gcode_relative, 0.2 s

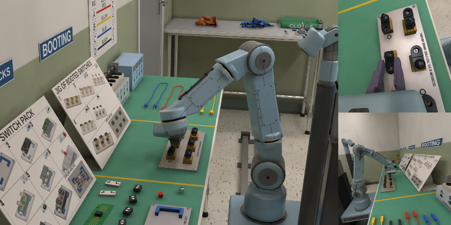R 378 20 48, 1 -74 -67, -100 0 -2, 21. Base. Camera 195 1543 730, 13 -92 -36, -99 -15 2

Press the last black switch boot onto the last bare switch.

G91 G1 X0.0 Y0.0 Z0.0 A0.0 B0.0 C0.0 S34.1
